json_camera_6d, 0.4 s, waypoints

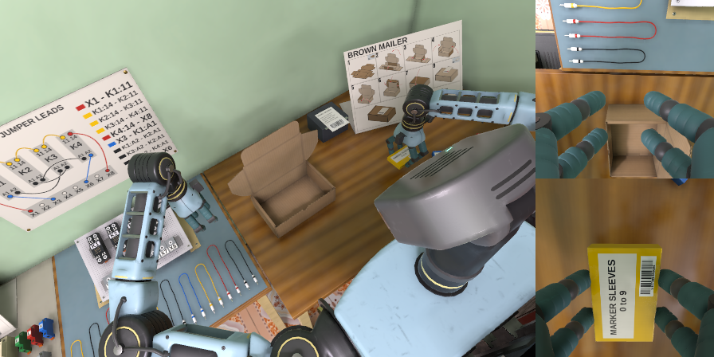R 443 -76 989, 18 59 79, 52 62 -59, 50, tips 19 -33 131, 19 33 131, -19 33 131, -19 -34 131. L -163 96 775, 29 52 81, -52 -62 59, 30, tips 19 23 131, 19 -23 131, -19 -23 131, -19 23 130. Base. Camera 888, -18 -59 -79
{"right": {"position": [0.443, -0.076, 0.989], "rotation": [0.833, -0.518, 0.197, 0.523, 0.619, -0.586], "gripper": 0.050, "thumb": [0.019, -0.033, 0.131], "index": [0.019, 0.033, 0.131], "middle": [-0.019, 0.033, 0.131], "ring": [-0.019, -0.034, 0.131]}, "left": {"position": [-0.163, 0.096, 0.775], "rotation": [-0.804, 0.587, -0.090, -0.520, -0.622, 0.585], "gripper": 0.030, "thumb": [0.019, 0.023, 0.131], "index": [0.019, -0.023, 0.131], "middle": [-0.019, -0.023, 0.131], "ring": [-0.019, 0.023, 0.130]}, "base": [0.000, 0.000, 0.000]}

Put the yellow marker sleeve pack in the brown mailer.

{"right": {"position": [0.284, -0.049, 0.971], "rotation": [0.833, -0.517, 0.199, 0.524, 0.618, -0.586], "gripper": 0.036, "thumb": [0.019, -0.028, 0.130], "index": [0.019, 0.023, 0.129], "middle": [-0.019, 0.024, 0.129], "ring": [-0.019, -0.025, 0.129]}, "left": {"position": [-0.163, 0.096, 0.776], "rotation": [-0.804, 0.588, -0.089, -0.520, -0.623, 0.584], "gripper": 0.030, "thumb": [0.019, 0.023, 0.131], "index": [0.019, -0.023, 0.131], "middle": [-0.019, -0.023, 0.131], "ring": [-0.019, 0.023, 0.130]}, "base": [0.000, 0.000, 0.000]}
